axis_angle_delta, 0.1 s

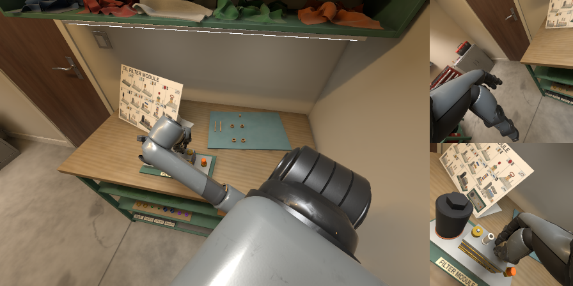R 484 -281 127, 1 0 -100, 59 -81 0, 4, tips 17 34 123, 24 52 124, 6 57 123, -14 43 57. L 541 273 254, 0 0 -100, -100 0 0, 96, tips 17 13 122, 29 -106 123, 6 -107 125, -18 -107 121. Base. Head -48 48. Camera 102 -58 624, 45 -50 -74, -74 -67 0

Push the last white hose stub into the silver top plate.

right position: 0.0 0.0 0.3; rotation: 0.56 0.82 -0.06 0.2; gripper: 0.0; thumb: 0.1 1.1 -0.3; index: 0.0 -0.3 -0.1; middle: 0.0 -0.5 -0.2; ring: 0.0 -0.1 0.1
left position: 0.1 0.0 0.0
base: 0.0 0.0 0.0
